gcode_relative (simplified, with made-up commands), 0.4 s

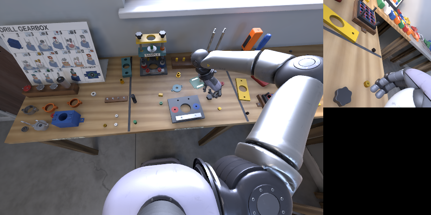R 442 -284 82, -1 -1 -100, -63 -78 1, 38, tips 13 14 104, 19 64 105, 5 65 105, -8 33 55. Base. Head -6 63. Camera 114 -8 614, 45 -4 -89, -10 -99 0

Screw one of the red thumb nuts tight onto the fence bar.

G91 G1 X44.7 Y-54.6 Z5.9 A0.5 B0.0 C25.3 S38.5
